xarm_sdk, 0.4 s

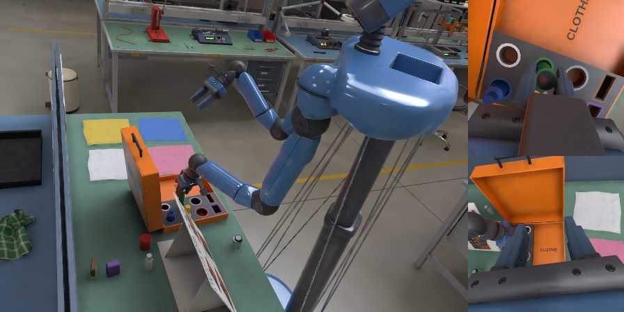R 609 -36 1251, 35 71 -61, 90 -44 1, 53. L 519 132 914, 31 -14 -94, -40 -92 0, 29. Base. Camera -118 1185 1978, 32 -76 -56, -85 -49 18
right.set_servo_cartesian([609.1, -36.1, 1250.8, 179.4, -52.1, 64.6])
right.set_gripper_position(483)
left.set_servo_cartesian([519.1, 132.2, 913.6, 180.0, -20.0, -23.6])
left.set_gripper_position(264)
base.move(0.0, 0.0, 0.0)

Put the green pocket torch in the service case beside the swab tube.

right.set_servo_cartesian([609.0, -36.0, 1250.9, 179.4, -52.1, 64.6])
left.set_servo_cartesian([519.0, 132.0, 894.4, 180.0, -20.1, -23.6])
left.set_gripper_position(231)
base.move(0.0, -0.1, 0.0)
